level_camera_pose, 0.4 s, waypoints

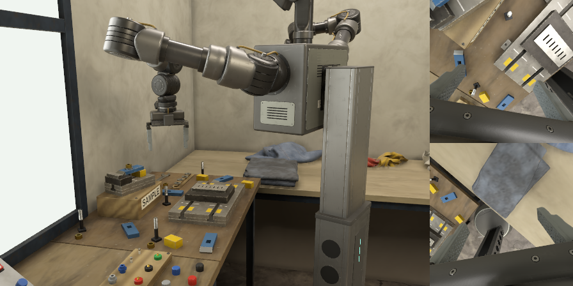R 338 152 1950, -16 99 -3, 76 14 63, 110. L -164 288 1333, 0 100 0, 97 0 24, 110. Base. Camera 542, 0 21 98, 100 1 0
R584538738484599497576514563110 L459572583500600500597500524110 B500500500

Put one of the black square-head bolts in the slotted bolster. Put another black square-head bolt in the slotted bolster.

R590551734474596488577528557110
